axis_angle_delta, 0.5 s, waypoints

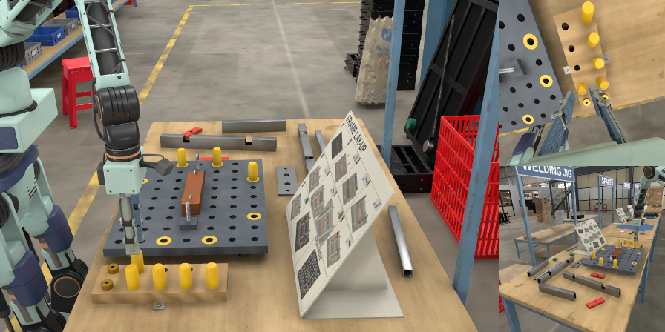R 400 -369 923, 0 0 -100, 0 -100 0, 36. Base. Camera 634 -1331 1523, 0 91 -42, 100 -1 -2

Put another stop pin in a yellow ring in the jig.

position: 0.0 -0.1 -3.6
base: 0.0 0.0 0.0
